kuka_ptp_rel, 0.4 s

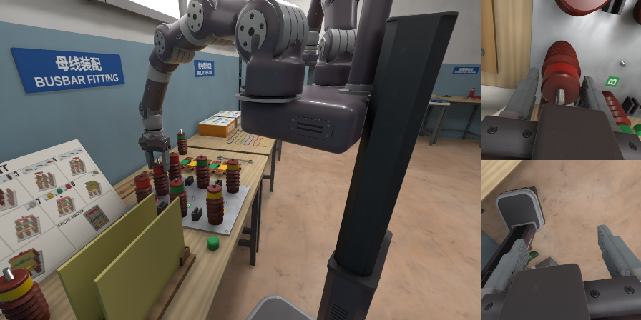R joints 52 22 -1 117 0 42 -52, 283 -469 1282, 0 0 -100, 0 -100 0, 94. L joints -3 76 16 51 0 37 -62, 564 162 983, 0 0 -100, -91 -42 0, 57. Torso joints 980. Base. Camera -187 573 1351, 59 -71 -39, -77 -64 1

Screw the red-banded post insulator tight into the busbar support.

L: PTP_REL {A1 -0.11, A2 0.02, A3 0.11, A4 -0.26, A5 -0.42, A6 0.16, A7 51.13}
